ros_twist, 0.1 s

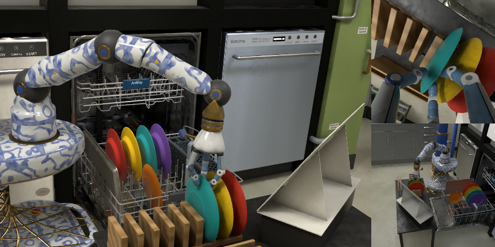R 429 -476 631, -14 -9 -99, 99 -1 -14, 24, tips 0 -20 147, 17 10 147, -18 10 147. Base. Camera -203 -1510 1264, 45 82 -36, 89 -46 6

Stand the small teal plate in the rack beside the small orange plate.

twist: {linear: {x: -0.003, y: 0.001, z: -0.004}, angular: {x: 0.00, y: 0.00, z: 0.00}}
gripper: {position: 0.015}
thumb: {thumb_x: 0.000, thumb_y: 0.013, thumb_z: 0.000}
index: {index_x: -0.019, index_y: 0.001, index_z: 0.000}
middle: {middle_x: 0.000, middle_y: 0.000, middle_z: 0.000}
cmd_vel: {linear: {x: 0.000, y: 0.000}, angular: {z: 0.00}}
